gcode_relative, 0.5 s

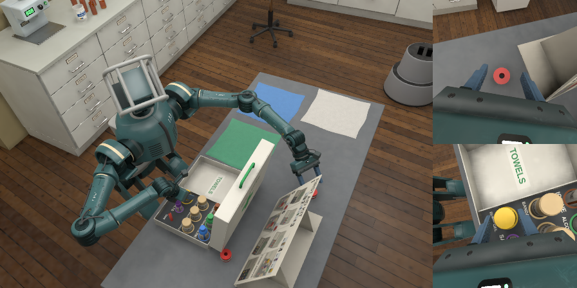R 306 -115 64, 0 51 -86, 100 0 0, 54. L 739 199 72, 58 -28 -76, -44 -90 0, 70. Base. Camera 991 -715 1343, -42 52 -74, 82 56 -8

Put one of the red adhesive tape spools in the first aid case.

T1 G91 G1 X5.9 Y-21.6 Z57.6 A0.7 B0.0 C0.0 S53.6
T2 G91 G1 X4.7 Y0.4 Z-12.8
